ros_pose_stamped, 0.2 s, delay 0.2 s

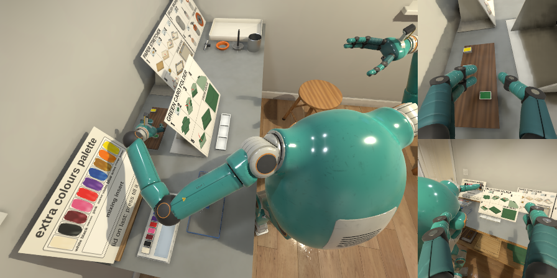R 293 -198 388, 3 99 -11, 99 -1 12, 126, tips 0 -75 146, 12 74 147, -12 74 147. L 412 606 95, 75 -21 -62, -39 -90 -17, 37, tips 0 28 146, 12 -26 147, -12 -27 147. Base. Camera -211 409 847, 54 -5 -84, -19 -98 -7
right_pose: {position: {x: 0.2925, y: -0.1983, z: 0.3882}, orientation: {x: -0.502, y: -0.551, z: -0.506, w: 0.435}}
right_gripper: {position: 0.1261}
right_thumb: {thumb_x: 0.0000, thumb_y: -0.0749, thumb_z: 0.1456}
right_index: {index_x: 0.0115, index_y: 0.0736, index_z: 0.1467}
right_middle: {middle_x: -0.0115, middle_y: 0.0736, middle_z: 0.1467}
left_pose: {position: {x: 0.4119, y: 0.6062, z: 0.0948}, orientation: {x: 0.874, y: -0.221, z: 0.433, w: 0.010}}
left_gripper: {position: 0.0371}
left_thumb: {thumb_x: 0.0000, thumb_y: 0.0277, thumb_z: 0.1455}
left_index: {index_x: 0.0115, index_y: -0.0261, index_z: 0.1467}
left_middle: {middle_x: -0.0115, middle_y: -0.0268, middle_z: 0.1467}
base: {forward: 0.0000, left: 0.0000, turn_left: 0.000}

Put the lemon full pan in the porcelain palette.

right_pose: {position: {x: 0.2925, y: -0.1985, z: 0.3883}, orientation: {x: -0.501, y: -0.551, z: -0.506, w: 0.435}}
left_pose: {position: {x: 0.5099, y: 0.6194, z: 0.0772}, orientation: {x: 0.867, y: -0.217, z: 0.448, w: 0.012}}
left_gripper: {position: 0.0374}
left_thumb: {thumb_x: 0.0000, thumb_y: 0.0282, thumb_z: 0.1455}
left_index: {index_x: 0.0115, index_y: -0.0264, index_z: 0.1467}
left_middle: {middle_x: -0.0115, middle_y: -0.0263, middle_z: 0.1469}
base: {forward: 0.0000, left: -0.0001, turn_left: 0.000}
